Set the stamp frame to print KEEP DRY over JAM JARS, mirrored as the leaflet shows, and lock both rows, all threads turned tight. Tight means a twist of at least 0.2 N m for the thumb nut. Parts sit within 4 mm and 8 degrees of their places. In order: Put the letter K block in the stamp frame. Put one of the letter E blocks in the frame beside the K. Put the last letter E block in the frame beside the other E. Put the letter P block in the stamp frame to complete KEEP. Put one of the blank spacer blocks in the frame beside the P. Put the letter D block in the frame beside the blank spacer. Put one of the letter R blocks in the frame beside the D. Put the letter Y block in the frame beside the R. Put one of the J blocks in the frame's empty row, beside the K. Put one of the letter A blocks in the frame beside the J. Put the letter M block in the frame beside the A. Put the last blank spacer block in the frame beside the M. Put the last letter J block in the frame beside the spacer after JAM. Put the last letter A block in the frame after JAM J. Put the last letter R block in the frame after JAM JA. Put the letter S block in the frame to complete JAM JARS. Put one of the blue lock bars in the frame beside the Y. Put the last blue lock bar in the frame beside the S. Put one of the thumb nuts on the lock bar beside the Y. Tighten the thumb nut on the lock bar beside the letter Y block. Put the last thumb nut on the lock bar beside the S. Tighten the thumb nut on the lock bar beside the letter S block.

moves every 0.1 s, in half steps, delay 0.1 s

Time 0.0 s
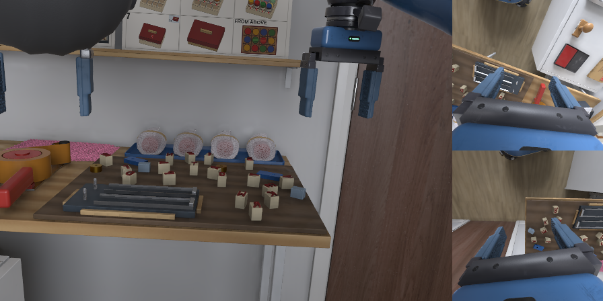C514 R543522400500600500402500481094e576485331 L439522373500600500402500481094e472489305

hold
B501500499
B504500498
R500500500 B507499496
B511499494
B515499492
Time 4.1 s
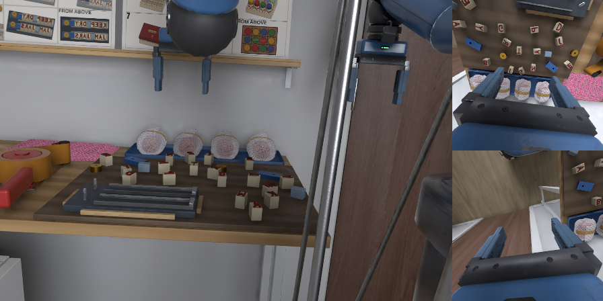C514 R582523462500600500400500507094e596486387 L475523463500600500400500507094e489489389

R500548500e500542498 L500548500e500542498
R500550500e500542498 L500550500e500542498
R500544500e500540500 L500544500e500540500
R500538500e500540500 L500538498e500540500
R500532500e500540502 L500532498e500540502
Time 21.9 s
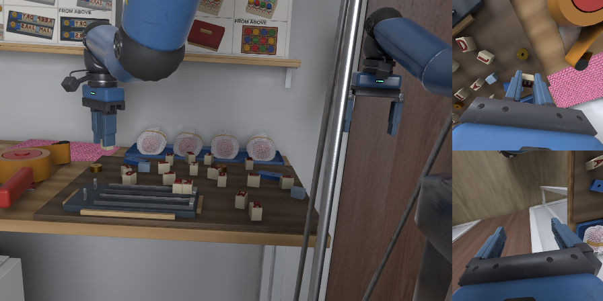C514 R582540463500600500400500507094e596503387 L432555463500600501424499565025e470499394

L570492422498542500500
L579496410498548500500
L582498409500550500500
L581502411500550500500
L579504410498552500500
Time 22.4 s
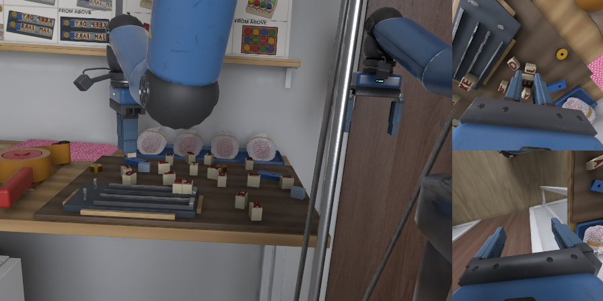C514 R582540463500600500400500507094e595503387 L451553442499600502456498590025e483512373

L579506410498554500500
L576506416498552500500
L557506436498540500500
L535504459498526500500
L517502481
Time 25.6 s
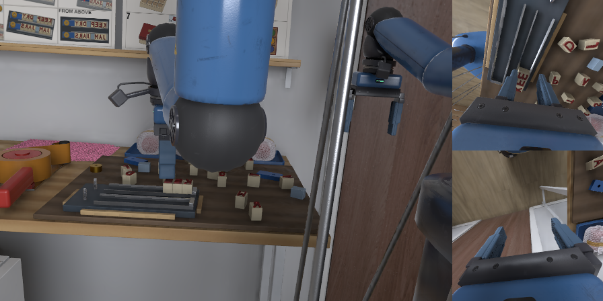C514 R582540462500600500400500507094e595503387 L473557423500600501475499597041e496518348

L496498542500398498500
L496498542500396498500
L496500542500396498500
L496500542500396500500
L497502538500402500500
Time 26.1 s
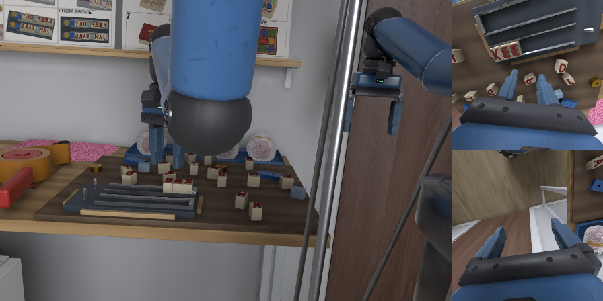C514 R582540463500600500400500507094e595503387 L472557435500600501406500533041e493517360

L499502531500426498500
L500500518500454498500
L498498508502478500500
hold
L500500498500500500500
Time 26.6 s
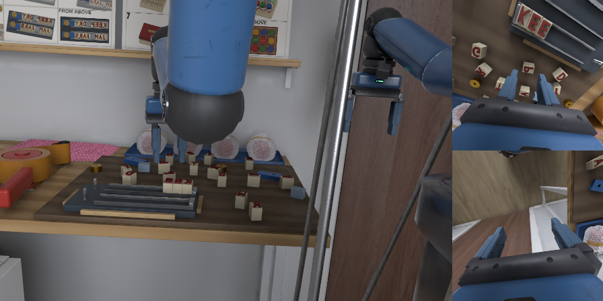C514 R582540463500600500400500507094e596503387 L471557442500600501403500475041e491515366

hold
L500504500
L500522500500502500500
L500542498500504500500
L500540498
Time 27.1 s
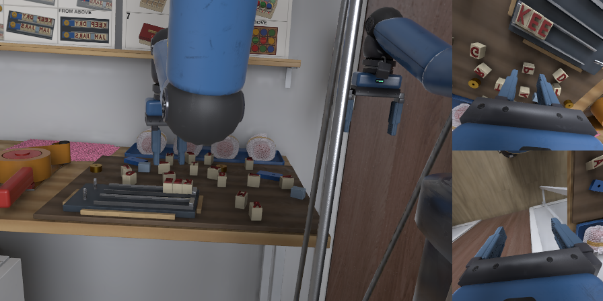C514 R582540463500600500400500507094e596503387 L471559442500600501403500475041e491516365

L500528500500502500471
L500512500
hold
hold
L500500500
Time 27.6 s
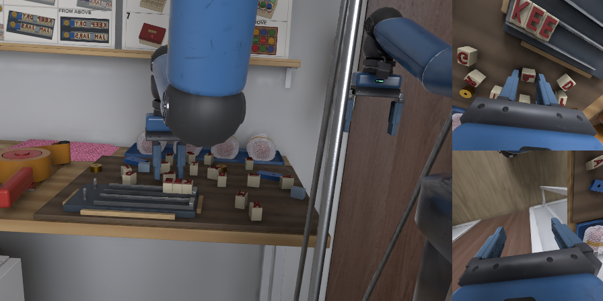C514 R582540463500600500400500507094e595503387 L471566442500600500403500477030e492516364

hold
L500498500
L500484500
L500468500
L500458500
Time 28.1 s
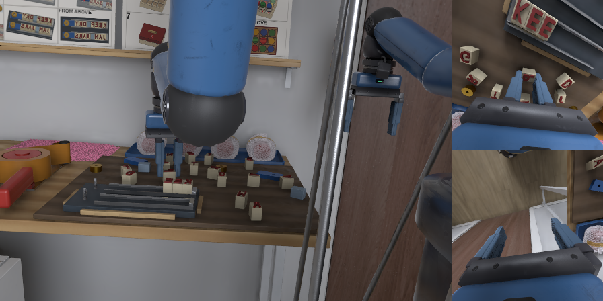C514 R582540463500600500400500507094e596503387 L471563442500600500403500477025e492516365

L500456498500498500500
L498464491500486500500
L496474483500470500500
L492486465500444500500
L489494452500420500500
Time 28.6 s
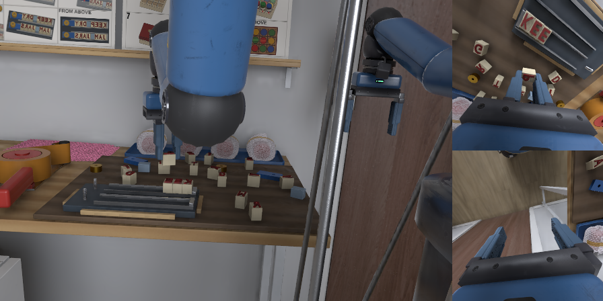C514 R582540463500600500400500507094e596503387 L471554439500600501408500461025e491516365

L489498446500408498500
L489500446500406498500
L489502446498406500500
L490502450498410500500
L492502463500432500500
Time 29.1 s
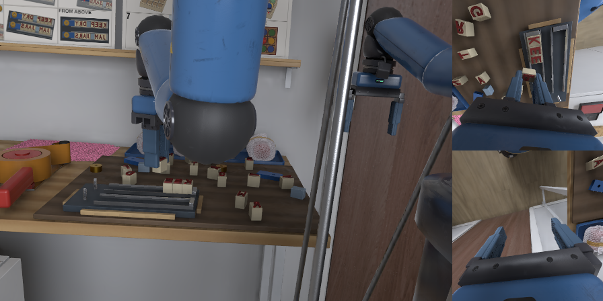C514 R582540462500600500400500507094e596503387 L467554424500600501471501404025e494518353

L495502476500458500500
L497502489500480500500
hold
hold
hold
L500518500
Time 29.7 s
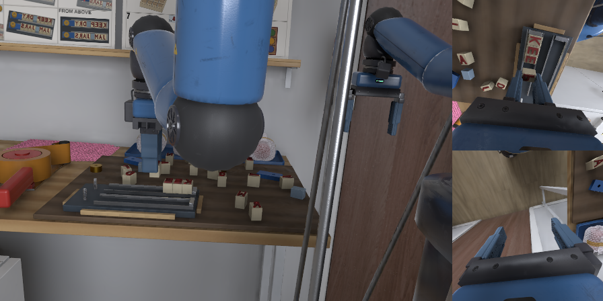C514 R582540463500600500400500507094e596503387 L466554420500600501499501400025e496518348

L502536499
L504538499
L504528499
L506516499
L510508500
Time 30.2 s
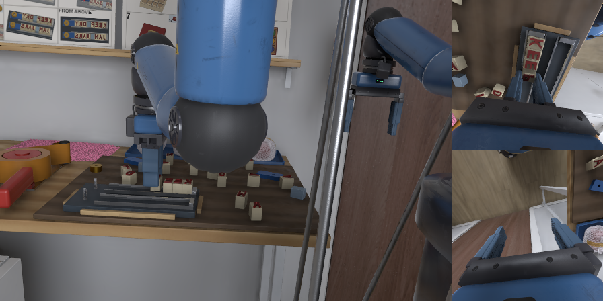C514 R582540463500600500400500507094e596503387 L467562420500600501499501400025e496518346

hold
L504500499500500500513
hold
hold
hold
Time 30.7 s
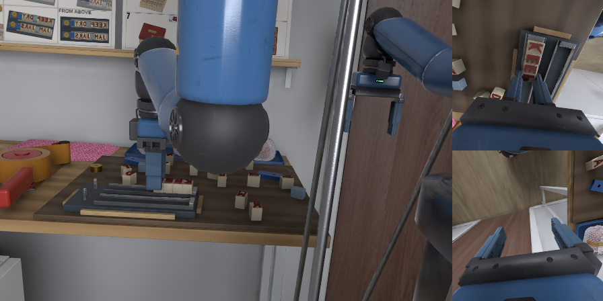C514 R582540463500600500400500507094e595503387 L468563420500600501499501400025e497518346

hold
L500500500
hold
hold
L500492500
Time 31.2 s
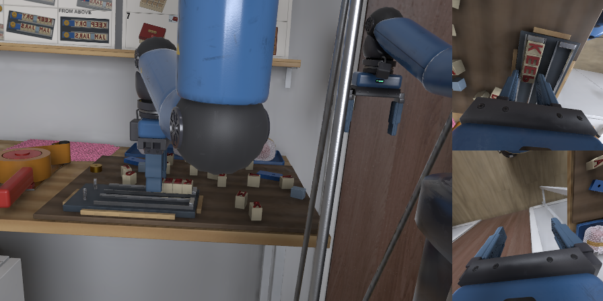C514 R582540463500600500400500507094e596503387 L468563420500600501499501400038e497518346

L500482500500500500495
L500478500
L500478502500502500500
L495480511500512500500
L492486523500526500500
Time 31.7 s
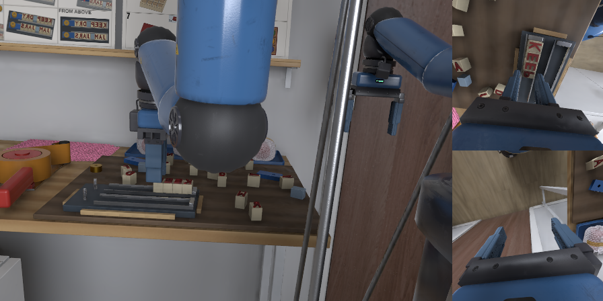C514 R582540463500600500400500507094e596503387 L468558420500600501497501400033e496518346

L484490548500550500500
L477494569500572500500
L475496578500582500500
L474496580500582502500
L473496578500582502500
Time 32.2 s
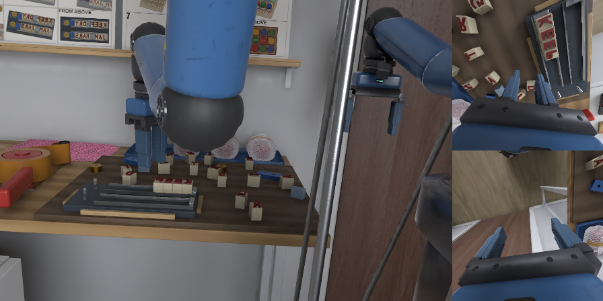C514 R582540463500600500400500507094e596503387 L463556437500600501441501419033e491516361

L473498578500582500500
L475502578502582500500
L476502574502580500500
L482502555502560500500
L490500533502536500500
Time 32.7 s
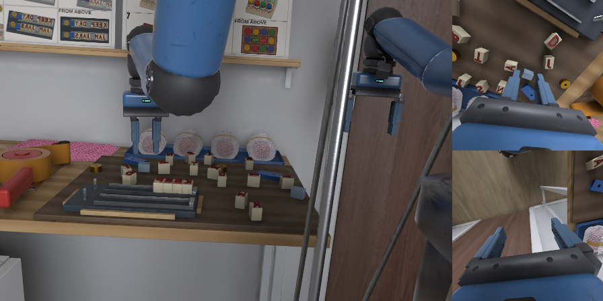C514 R582540463500600500400500507094e596503387 L456557458501600500402501481033e483510381

L495500513500518502500
hold
hold
hold
L500524500502500500500
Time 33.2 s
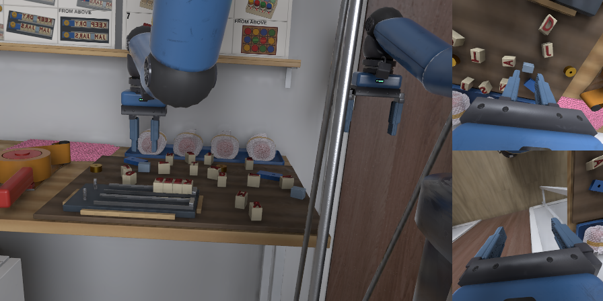C514 R582540462500600500400500507094e596503387 L455557460500600500400500493033e482507386

L502548500502502500500
L502546499
L500528500500502500480
L500512500
L500502500
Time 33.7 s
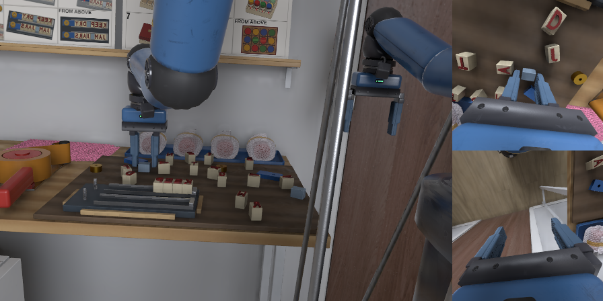C514 R582540463500600500400500507094e595503387 L455566460500600500400500495032e482508385

hold
L500496498
L500484500
L500470500
L500458500
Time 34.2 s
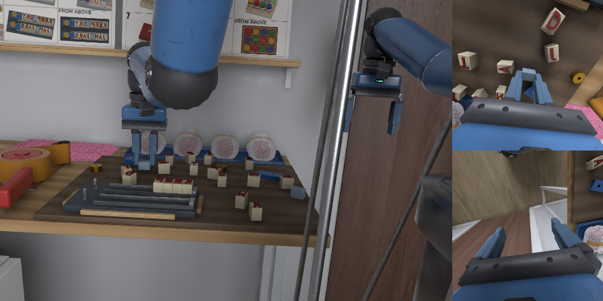C514 R582540463500600500400500507094e596503387 L455564461500600501400500495025e483508385

L501456496500498500500
L501464488500488500500
L504474474498474500500
L508484450499450498500
L511492431500428498500
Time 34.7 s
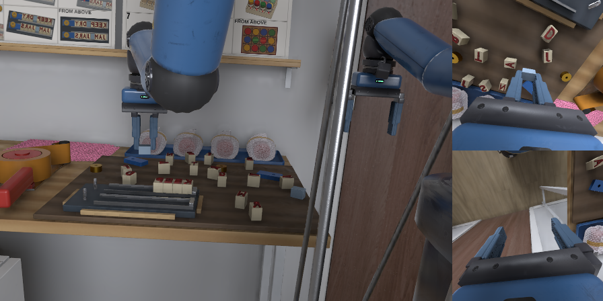C514 R582540463500600500400500507094e596503387 L456554457500600501402500480025e483509383

L513496421500418500500
L513498421500416500500
L513502421499416498500
L515504423499418498500
L513504423498416500500
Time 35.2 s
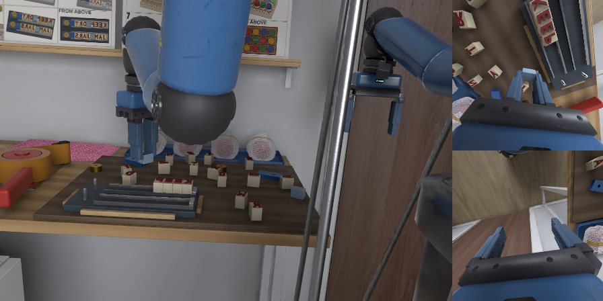C514 R582540462500600500400500507094e595503387 L459554435500600501445501416025e489515365

L512504425500420500500
L510504443500440500500
L506502466500462500500
L503502486498482500500
hold
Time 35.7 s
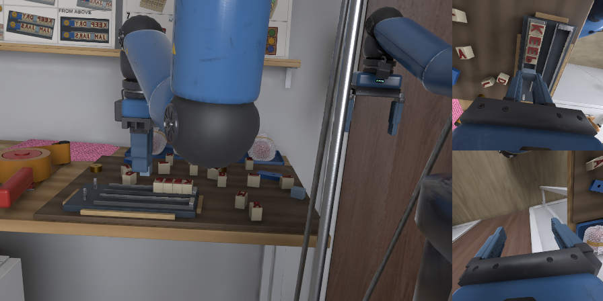C514 R582540462500600500400500507094e596503387 L462555420500600501498501400025e495518350

hold
hold
L500518498
L500536498
L502536499
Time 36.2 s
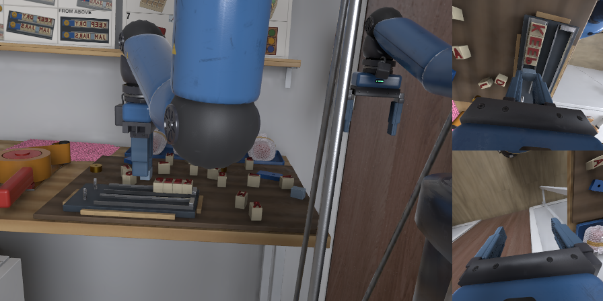C514 R582540463500600500400500507094e595503387 L462558420500600500498500400025e495518350

L504528499
L506518499
L508508500
L506502501
L504500501502500500513
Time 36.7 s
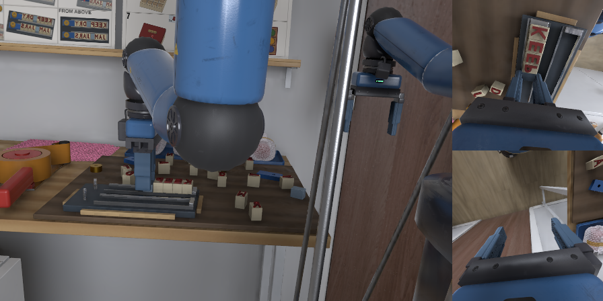C514 R582540463500600500400500507094e595503387 L463563420500600500498500400025e496518348

hold
hold
hold
hold
L500500498
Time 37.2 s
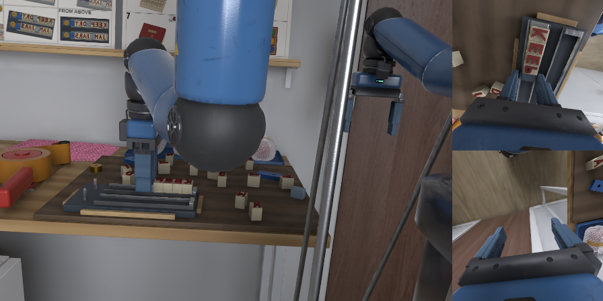C514 R582540463500600500400500507094e595503387 L464563420500600501498501400038e496518347

L500500498
hold
hold
L500490500
L500482500
L500476500
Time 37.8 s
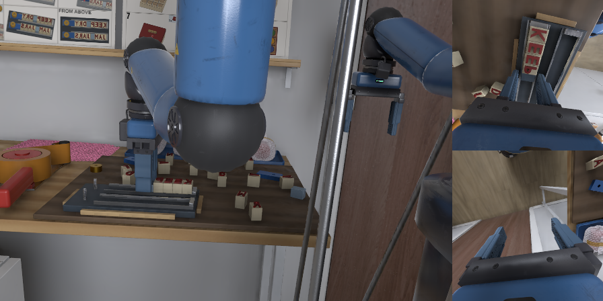C514 R582540463500600500400500507094e596503387 L464563420500600501498501400038e496518347

L498474501500500500495
L489478512500506500500
L477484527498514500500
L454492553498526500500
L437498573500536500500
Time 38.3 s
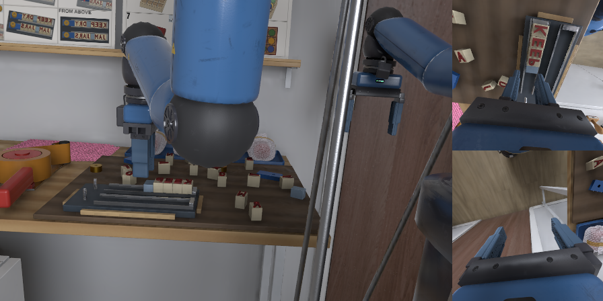C514 R582540462500600500400500507094e596503387 L461557423500600501493501400033e494518352

L448500561500532500500
L468502538500520500500
L486500517502510500500
hold
hold
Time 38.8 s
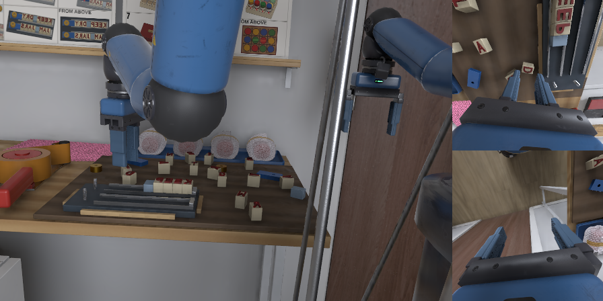C514 R582540463500600500400500507094e595503387 L450557436501600500470501405033e486515366

hold
L500500500500488500495
L500500500500470500500
L502500499500446500500
L504500499500424500500
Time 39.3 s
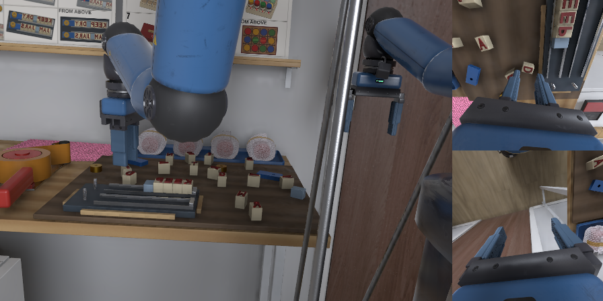C514 R582540463500600500400500507094e596503387 L450557436500600501481501402033e486515366

L504498499500416500500
L504498499500414500500
L504500499500414498500
L504500499500412498500
L502500499500412500500
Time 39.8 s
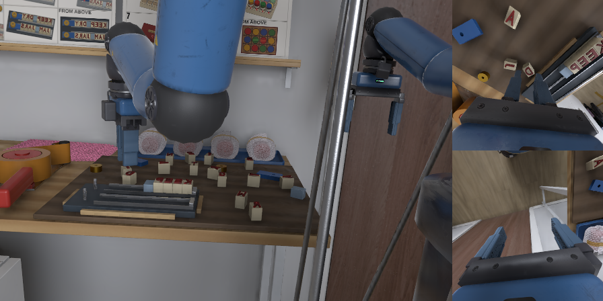C514 R582540463500600500400500507094e596503387 L451557436500600501555501417028e487515365

L502500499500418500500
L502502499500438500500
L502506500500462500500
L502510500500482500500
L500514500
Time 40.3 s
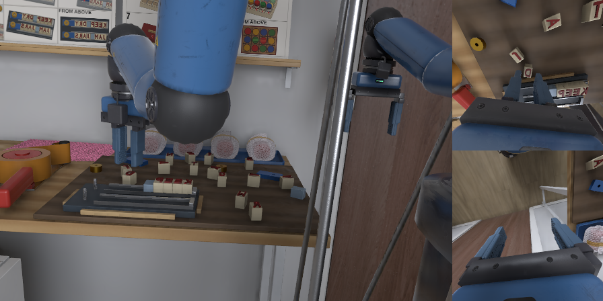C514 R582540463500600500400500507094e595503387 L452558436500600501594500467028e487515365

L500524500
L500532498
L500528498
L500520500500500500480
L500512500
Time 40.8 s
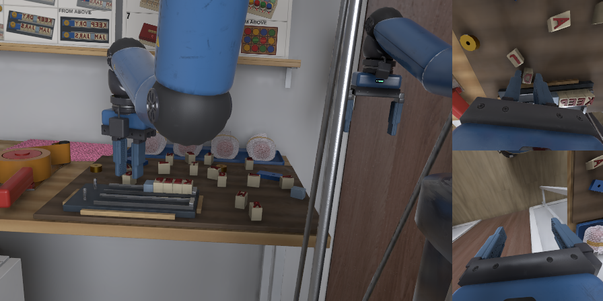C514 R582540463500600500400500507094e596503387 L452564436500600500595500469028e487515364

hold
hold
hold
hold
hold
L504498501
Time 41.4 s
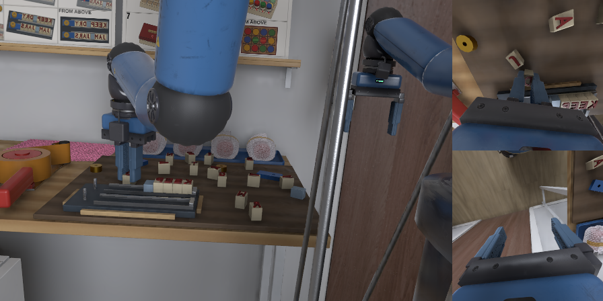C514 R582540463500600500400500507094e596503387 L452566436500600500595500469017e487515364

L508498502
L513498505
L519498507
L517498506
L509500504500500500511
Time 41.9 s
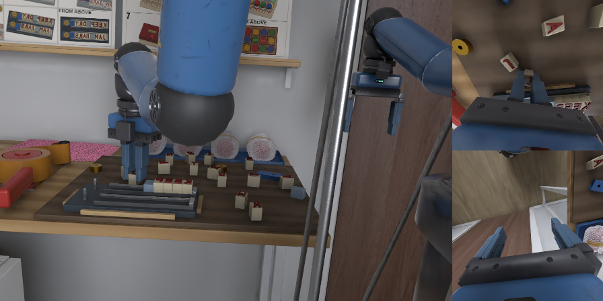C514 R582540463500600500400500507094e595503387 L455566437500600500595500469017e488516364

L503500503
L502500500
hold
hold
hold
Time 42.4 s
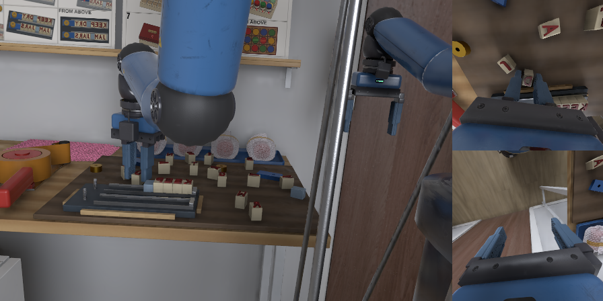C514 R582540463500600500400500507094e596503387 L456566437500600500595500469028e488516364

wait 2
L500488500
L500474500
L500468500
L500468498500502500512
L500474498500512500500
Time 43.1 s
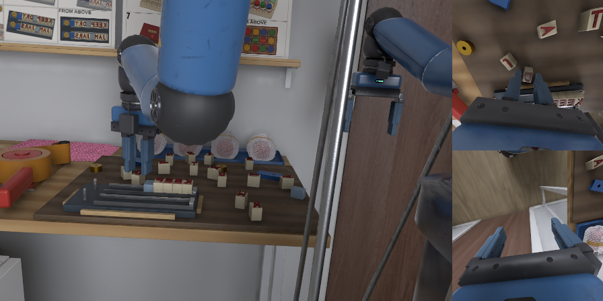C514 R582540463500600500400500507094e595503387 L456561437500600501595501469028e488515365

L498482500500528500500
L498490501500554500500
L498496501500576500500
L496498501500586500500
L496500501500588500500
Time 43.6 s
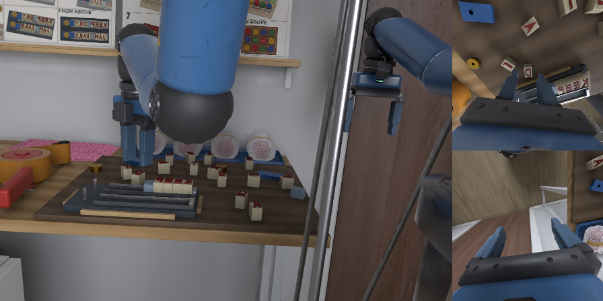C514 R582540463500600500400500507094e596503387 L456557437500600501576501435040e488515365

L498500501500588500500
L498498500500586500500
L496498499500586502500
L496500501500584502500
L498500501500564500500
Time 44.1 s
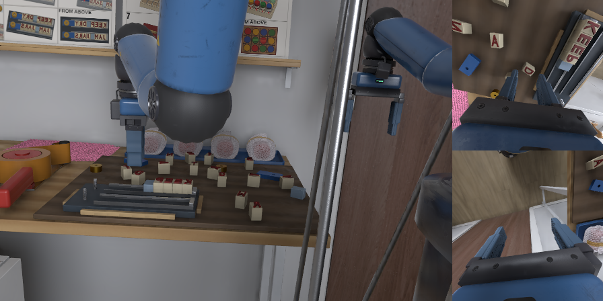C514 R582540463500600500400500507094e596503387 L455557438500600501503501400040e487515366

L498500500500538500500
L500500500500518500500
hold
hold
hold
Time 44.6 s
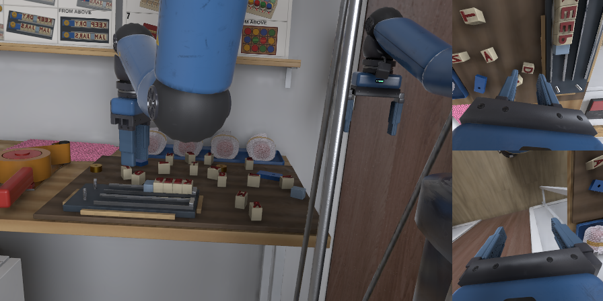C514 R582540463500600500400500507094e595503387 L455557438500600501469501405040e487515366

L500524500500500500500
L500544500
L500540500
L500526500500500500473
L500514500
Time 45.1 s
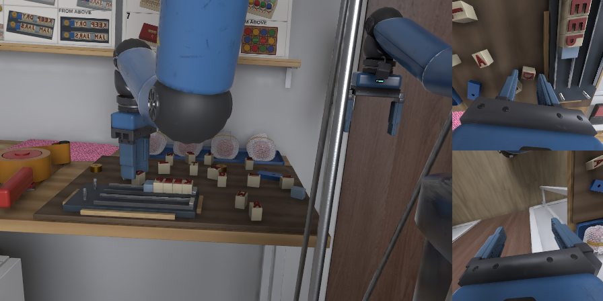C514 R582540463500600500400500507094e596503387 L455565438500600501469501405040e488515365

hold
hold
hold
hold
hold
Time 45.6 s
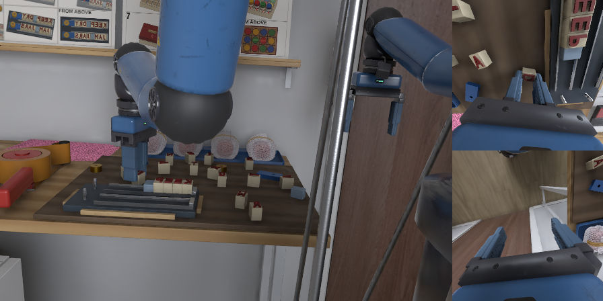C514 R582540463500600500400500507094e596503387 L455566438500600501469501405025e488515365

hold
L500496500
L500484500
L500470500
L500458498
L501454496
L501462486500494500500
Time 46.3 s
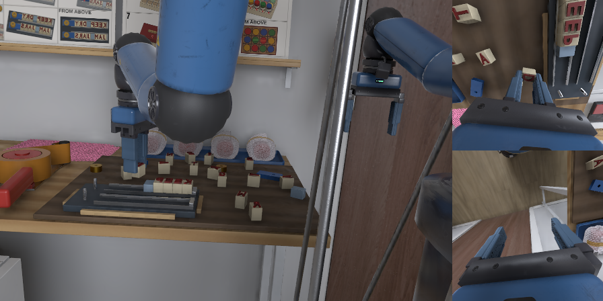C514 R582540463500600500400500507094e596503387 L455560438500600501469501405025e487515366

L504474468500486500500
L511488439500472500500
L514498419500460500500
L511502431500466500500
L507502454498478500500
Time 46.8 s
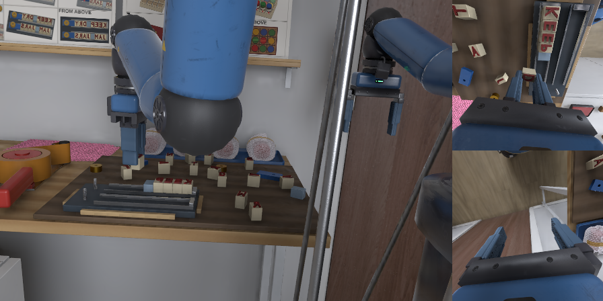C514 R582540463500600500400500507094e595503387 L456554426500600501489501401025e491517356

L503502480498490500500
hold
hold
hold
L502518499
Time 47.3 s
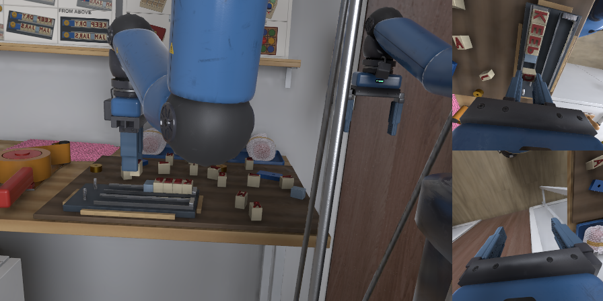C514 R582540463500600500400500507094e596503387 L457554420500600501499501400025e493518352

L502536499
L504536499
L504528501
L506518501
L508508500
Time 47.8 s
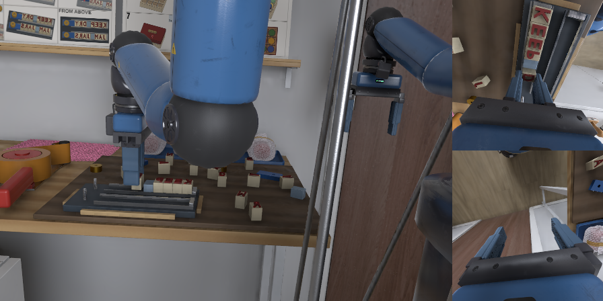C514 R582540462500600500400500507094e596503387 L458562420500600501498501400025e494518350

L508502500
L504500499500500500513
hold
L502500500
hold
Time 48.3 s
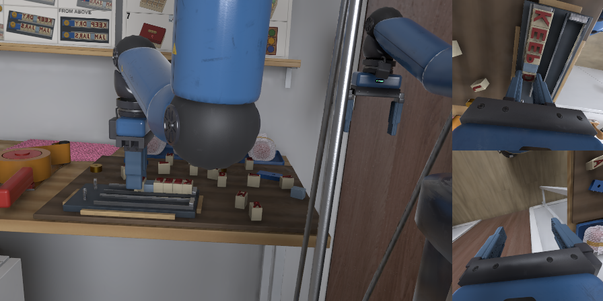C514 R582540463500600500400500507094e595503387 L459563420500600501498501400027e495518349

L500500500
hold
hold
L500490500
L500482500500500500495
L500478500
